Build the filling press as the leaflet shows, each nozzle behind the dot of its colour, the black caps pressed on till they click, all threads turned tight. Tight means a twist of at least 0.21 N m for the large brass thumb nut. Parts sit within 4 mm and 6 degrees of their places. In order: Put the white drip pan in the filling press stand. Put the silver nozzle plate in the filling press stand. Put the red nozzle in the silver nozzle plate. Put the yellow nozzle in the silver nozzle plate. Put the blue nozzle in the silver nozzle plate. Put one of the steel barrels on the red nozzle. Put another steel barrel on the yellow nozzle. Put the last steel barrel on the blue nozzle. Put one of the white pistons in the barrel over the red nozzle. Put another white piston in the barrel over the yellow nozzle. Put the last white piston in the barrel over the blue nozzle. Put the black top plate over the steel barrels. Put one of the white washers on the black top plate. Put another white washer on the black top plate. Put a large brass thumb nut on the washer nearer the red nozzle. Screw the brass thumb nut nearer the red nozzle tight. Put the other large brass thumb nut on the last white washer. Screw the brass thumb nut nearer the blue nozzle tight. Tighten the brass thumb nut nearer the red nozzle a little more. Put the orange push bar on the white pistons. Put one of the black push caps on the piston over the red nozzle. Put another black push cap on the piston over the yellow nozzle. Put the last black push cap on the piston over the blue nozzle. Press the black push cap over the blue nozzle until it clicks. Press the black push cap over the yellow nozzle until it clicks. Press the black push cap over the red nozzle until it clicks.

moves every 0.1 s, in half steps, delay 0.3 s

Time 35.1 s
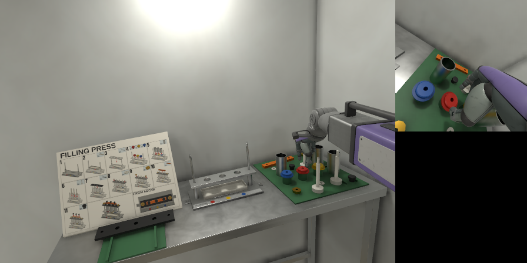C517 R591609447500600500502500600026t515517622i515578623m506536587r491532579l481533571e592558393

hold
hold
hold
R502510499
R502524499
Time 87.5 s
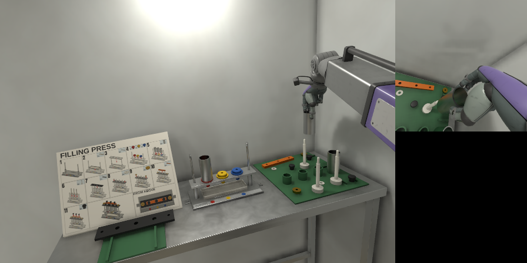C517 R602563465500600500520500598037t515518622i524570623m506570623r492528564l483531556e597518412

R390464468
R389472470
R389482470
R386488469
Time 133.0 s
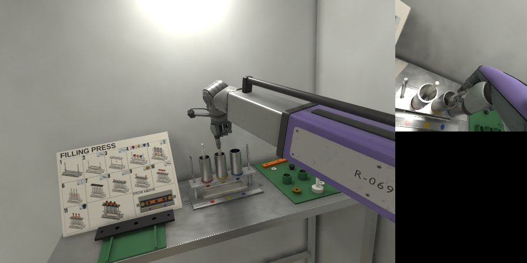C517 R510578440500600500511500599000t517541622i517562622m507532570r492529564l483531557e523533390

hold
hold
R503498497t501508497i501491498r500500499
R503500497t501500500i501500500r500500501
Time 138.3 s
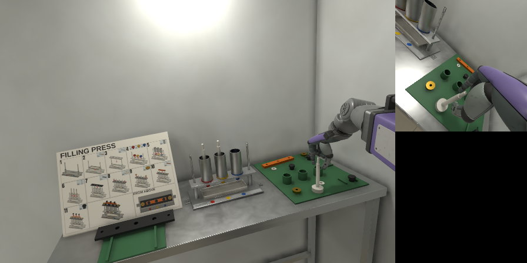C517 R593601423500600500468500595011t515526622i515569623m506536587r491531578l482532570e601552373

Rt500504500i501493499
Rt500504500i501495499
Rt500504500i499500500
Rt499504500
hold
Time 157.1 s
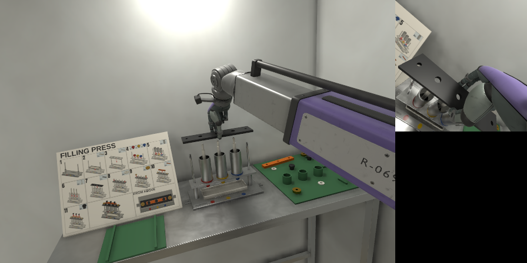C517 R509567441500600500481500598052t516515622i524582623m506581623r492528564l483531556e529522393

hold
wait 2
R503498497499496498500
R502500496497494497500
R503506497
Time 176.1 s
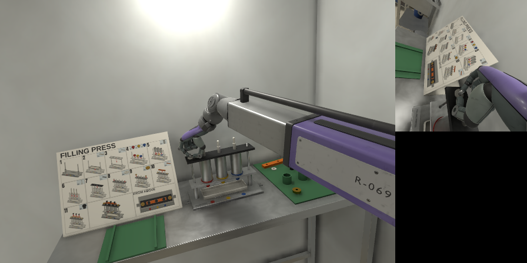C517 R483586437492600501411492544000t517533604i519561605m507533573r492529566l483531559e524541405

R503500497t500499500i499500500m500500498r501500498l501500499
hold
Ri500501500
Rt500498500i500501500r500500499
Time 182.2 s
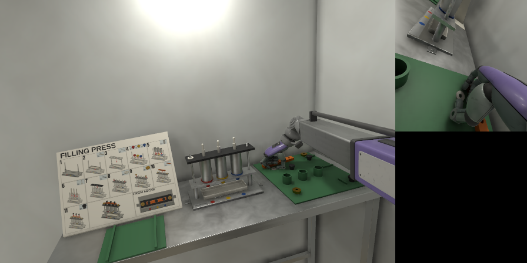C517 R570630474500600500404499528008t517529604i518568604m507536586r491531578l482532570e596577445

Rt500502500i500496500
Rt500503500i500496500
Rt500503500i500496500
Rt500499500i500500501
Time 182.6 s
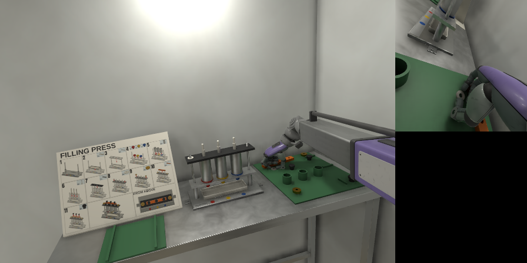C517 R570630474500600500404500528004t517531604i518564604m507536586r491531578l482532570e596577445

Rt500501499i500499500m500500499r500500498l501500500
Rt501502498i501497499m500498496r500499496l501499496
Rl502499496
R502496499t501504498i501496499m500498496r500499496
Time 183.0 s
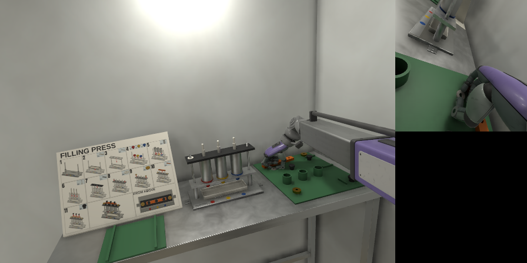C517 R570630474500600500404500528002t517532604i519561604m507536586r491531578l482532570e596577445

R502488499m500498496r500499496l502500496
R502480499t499504498m500498496r500499496l501499496
R502474499t499503498m500499496r500499496
R499464496500502500500i500495497m500499496r500499496l501500497
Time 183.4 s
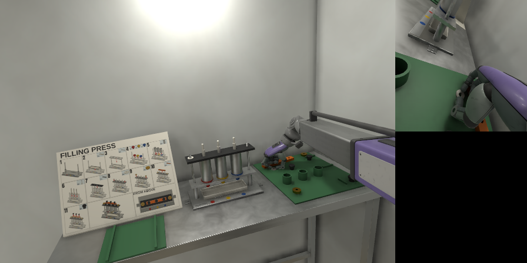C517 R570629474500600500404500528000t518533604i519561604m507533581r491530574l483531565e597576445

R496446493
R488424486498506501500m500500497r500499496
R476404478498514501500m500500497r500500496l500500499
R461394468497522503500
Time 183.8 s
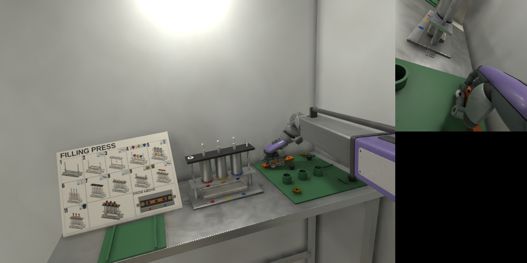C517 R570623474500600500404500529000t518533604i518562605m507532577r492529570l484531561e596571444

R449394457496526501500
R441400451496530501500m500501498r500500497
R436410445497534503500
R432416440495538504500
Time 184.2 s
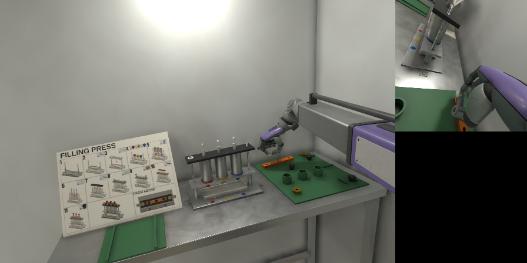C517 R565606469499600499407500538000t518533604i518562605m507532574r492529568l483531559e592559439

R428420438495540504500
R426426437495540504500
R428434438497538505500
R441456448497532505500
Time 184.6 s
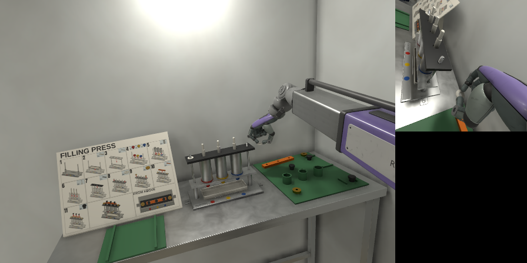C517 R552589459497600496419500558000t518533604i518562605m507533572r492529567l483531559e581544424

R461488465498522504500
R481506482
R493508492498504501500
hold
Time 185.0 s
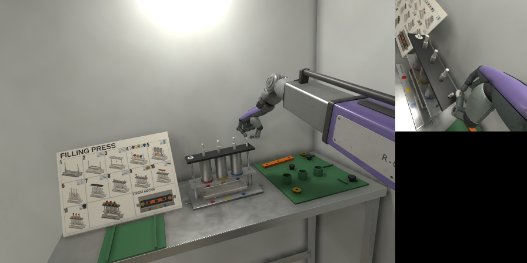C517 R539579448494600495435499576000t518533604i518562605m507533572r492529567l483530559e567534408

R502500499500500500500
hold
hold
R503502497
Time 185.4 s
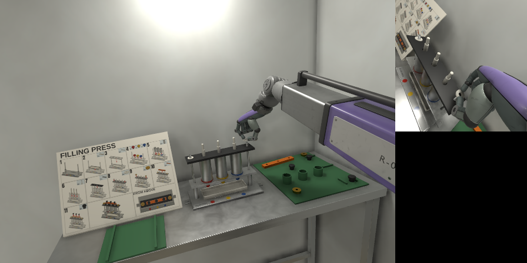C517 R537580447493600495438500578000t518533604i518562605m507533572r492529567l483530559e565535405

R505508496t499502499
R505512496
R503514497
R502514499
R502514499
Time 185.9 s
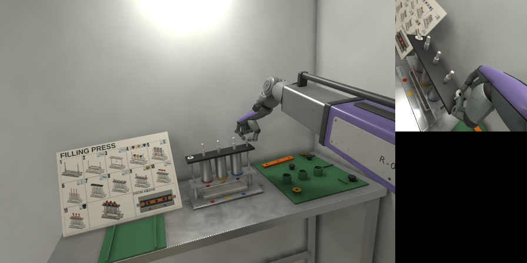C517 R537581447493600495437500578000t518533604i518562604m507533572r492529567l483530559e565536405

R502514499
R503512497
hold
R502502499
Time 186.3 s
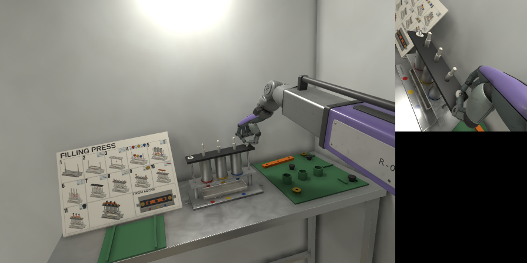C517 R537584447493600495437500578000t517533605i518561604m507533572r492529567l483530559e565538405

hold
R502498499
hold
hold
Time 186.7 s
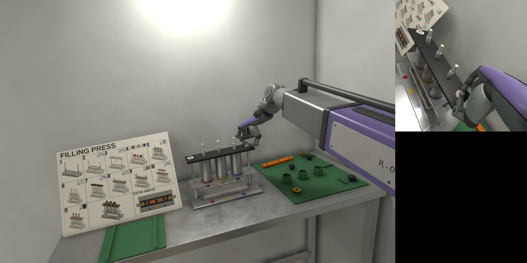C517 R538586447493600495437499578000t517533605i518561604m507533572r492529567l483530559e565540405

Rt500502499i501496498
R502500499t500501499i500499499r500500499l501500500
Rt500499500i500501500r500500499l500500499
Rr499500500l500500501
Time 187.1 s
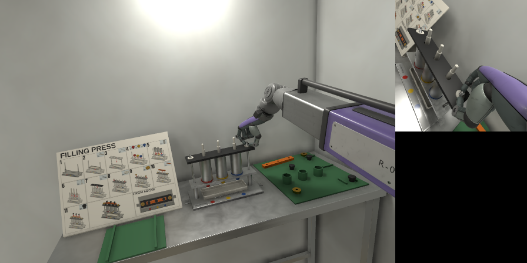C517 R537586447493600495437500578000t517533605i518561604m507533572r492529567l483530559e565540405

Rt500498500i500501500r499500500l500500501
Rt500498500i500502500r500500501l500500501
Rt500496500i499504501m500501503r500500503l500500502
R502494499t500493501i499507501m500500507l501499505
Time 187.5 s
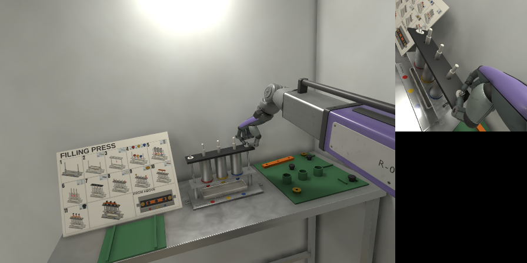C517 R537586447493600495437500578001t517532605i518562604m507533572r492529567l483530559e565540405

R502482499t500494500i499507501m500500508r500501503l500501508
R503470497m500501505r500501503l500502506
R503456497m499503508r500501503l500501505
R502450499r500501503l500500504
R502454499m500501503r500501503l500501504
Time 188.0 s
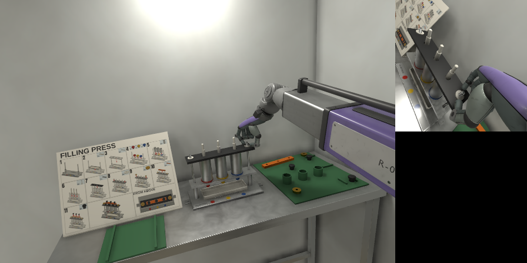C517 R537585447493600495437500578012t517525605i517570605m507533579r492529571l482530564e565538405

R502464499m500501503r500501503
Rr499501503
R502492499l500501502
hold
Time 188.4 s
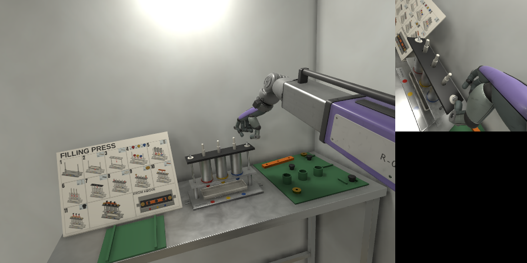C517 R537577447493600495437499578014t518524604i517571605m506536585r492530575l482531568e565532405

hold
Rt500499501i500502502
Rt500494507i498509509l501500500
Rt500483515i497520514
Rt498472516i498526511
Rt498472510i500520505
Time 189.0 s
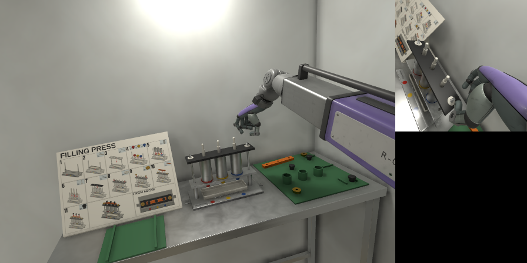C517 R537575447493600495437500578015t518524605i517572606m506536587r491532579l481532571e565530405

Rt500482503i501514499
Rt501491500i501506499
hold
Rt498498500
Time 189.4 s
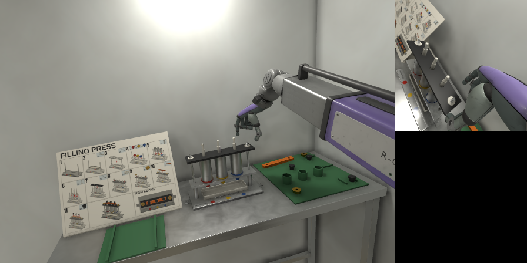C517 R537575447493600495437500578053t516499622i515597620m506536587r491532579l482532570e565530405

R503486497t498505500i500497501
R503468497t498509500i499494502
R503440497t499512500i499492503
R505412496500502500500t500512500i500492502
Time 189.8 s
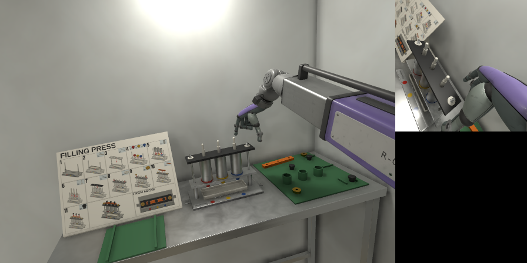C517 R537575447493600495437500578065t516490622i516603618m506536587r491532579l482532570e565530405

R512392492500504500500t500511500i500492502
R522384486502508499500t500511500i500492502
R540394476502516499500t500509500i500492501
R562416462502524496500t500507500i500491501
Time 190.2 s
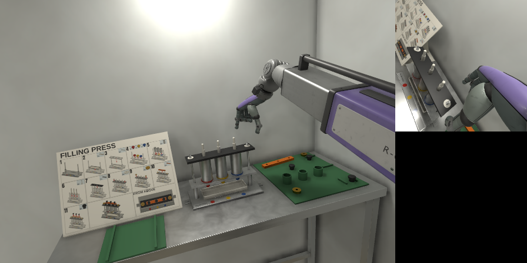C517 R538562446493600495438500578047t515503622i515594621m506536587r491532579l482532570e566517405

R581460450502532496500t500505500i500490501
R590508445503536495500t500504500i500491500
R589550447503536495500t500504500i500494500
R581578453500532494500t500503500i500498500
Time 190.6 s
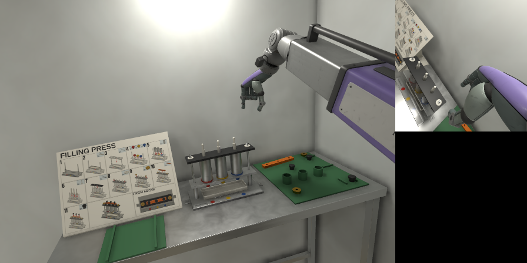C517 R545545442494600497446499584033t515513622i515585623m506536587r491532579l482532570e569505400

R568596459500528494500t500499500i500499500
R556604467500522494500t500499500
R544610472500518497500t500501500
R537614478500514497500i500495500m500500499r500499498l501500500
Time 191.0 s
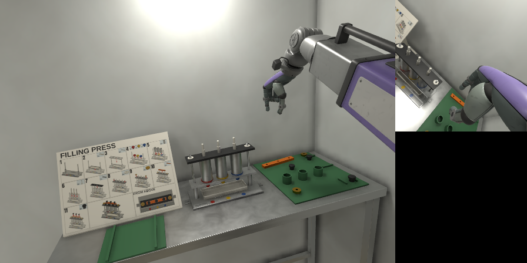C517 R563554432497600499468499595023t515518622i515577623m506536587r491532579l482532570e579515383

R530616482500512497500t500501500i499500500m500500499r500500499
R522618486500510497500t500501500m500501500
R518618490i500502500m500500501
R513620491500504497500i500501500
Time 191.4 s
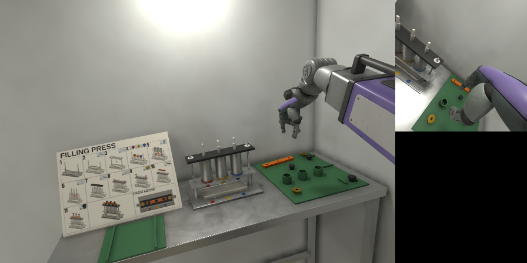C517 R571575427498600500480500598022t515519622i515574623m506536587r491531578l482532570e582534376

R510618494500504497500
R506612495
R505596496500502500500m500500499
R503570497
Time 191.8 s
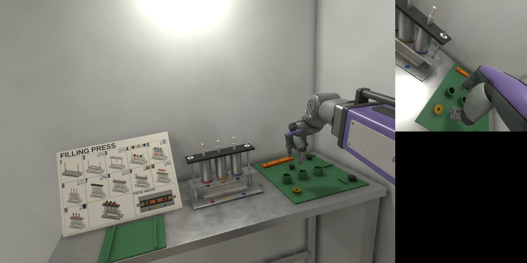C517 R574599425500600500484500599022t515519622i515575623m506537587r491532578l482532570e583553373

R502542499
hold
hold
R502498499
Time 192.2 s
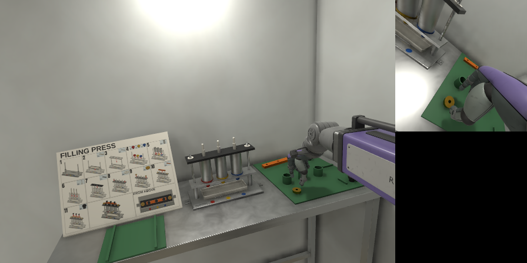C517 R575615425500600500485500599022t515519622i515576623m506536587r491532578l482532570e583563373

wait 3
R500510500
R500524500
R500534500
R502534499
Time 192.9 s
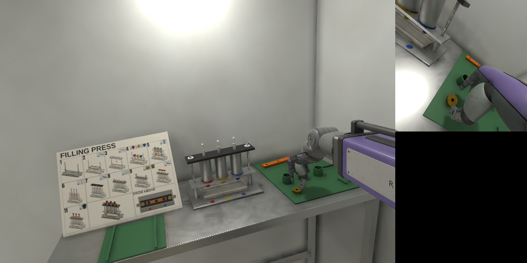C517 R575618425500600500485500599022t515519622i515576623m506536587r491532578l482532570e583566373

R502526499
R502516499
hold
hold
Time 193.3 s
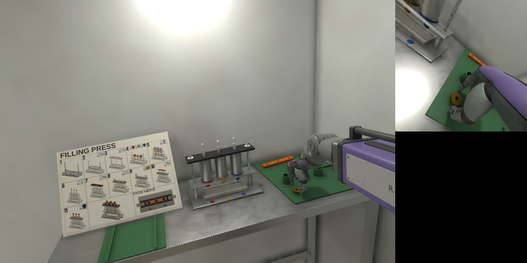C517 R575624425500600500485500599022t515519622i515576623m506536587r491532578l482532570e583571373

Rt500502500i500497500
Rt500505500i500494500
Ri500494500
Rt500505500i500493500
Rt500505500i501493499
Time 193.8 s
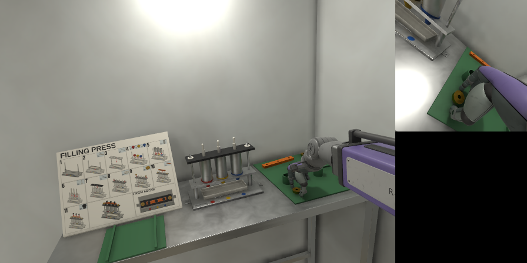C517 R575625425500600500485500599022t515519622i515575623m506536587r491532578l482532570e583572373

Ri501493499
Rt500505500
Rt500502499i500503500
Rt500509497i500496499m500499498r500499498l500500499
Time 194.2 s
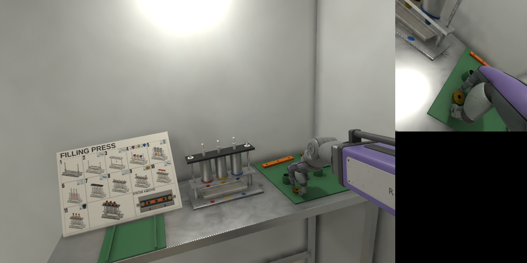C517 R575625425500600500485500599014t515523622i515567623m506536587r491532578l482532570e583571373

Rt501516495i501488497m500498496r500499496l501499497
R500498500t502518494i503481495m500498496l502499496
R502482499m500498496r500499496l502500496
R500460500m500498496r500499496l502500496
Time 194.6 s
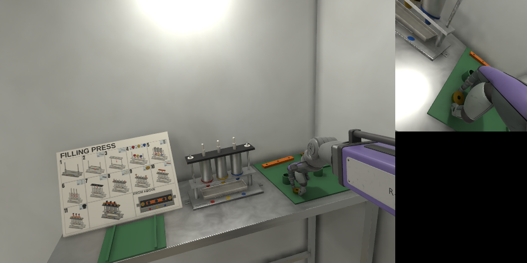C517 R575625425500600500485500599011t515526622i516566622m506536586r491531578l482532570e583572373

R494430500m500499496r500499496l501500496
R483408502500498500500m500499496r500499496l501499496
R467396502500496500500m500499496r500499496l501499496
R451396505m500499496r500499496l501500496
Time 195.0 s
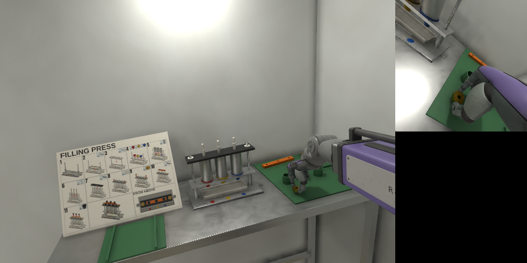C517 R574621425500600500485500599007t515527621i517564622m506534581r491530573l483531564e583566373

R436400505501496502500m501499496r500499496
R424408508500494500500m501499496r500500496
R417418508500492500500m500499496r500500496l500500499
R411426511500492500500
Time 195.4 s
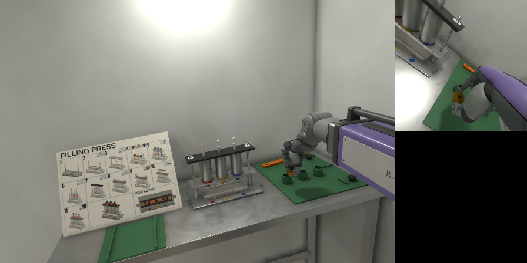C517 R567601426500600500483500599006t515527621i517565622m506533576r491529569l484530559e576551374

R406432511500492503500m500500497r500500496
R403438510500492503500
R400442510500490503500
R397446510500490500500
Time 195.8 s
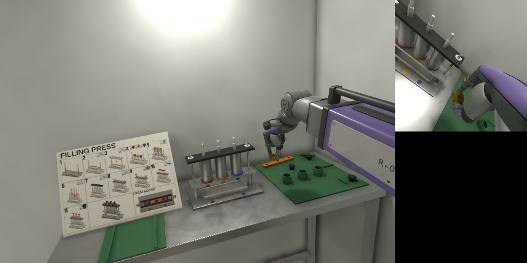C517 R551586428501600500478500598006t515527621i517565622m507532572r492529566l483531557e563539378

R394448510500490500500
R396450511500492500500
R396452511500492503500
R396454511500492503500t503516495
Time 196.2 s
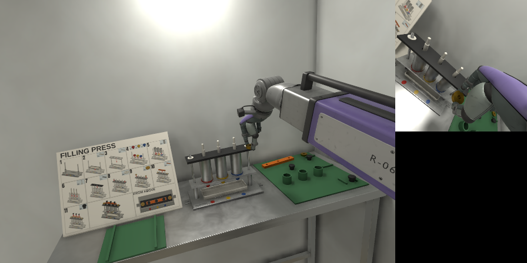C517 R533576430500600500473500596006t515527621i517565622m507532570r492529565l483531557e552532381

R393456511500490503500
R390464511501490502500
R389480512501490502500
R393500511501492502500
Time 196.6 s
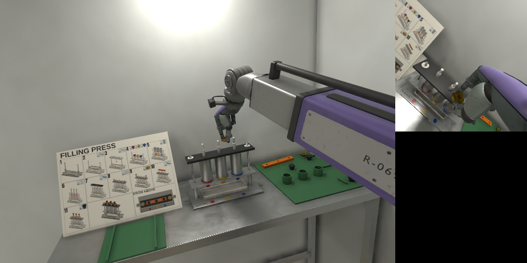C517 R513567432500600500468500595006t515527621i517565622m507532570r492529565l483531557e535524385

R410532509498492501500
R436560505
R469562504
R489550499501498502500
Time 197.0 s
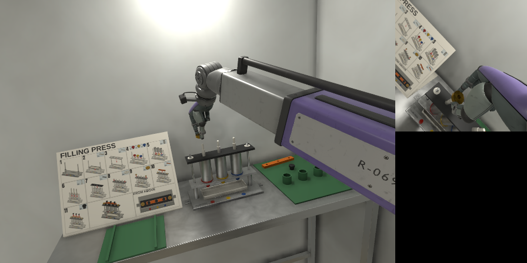C517 R488564435500600500462500592006t516527621i517564622m507532570r492529565l483531557e513521391

R500526500
R503508497
hold
hold
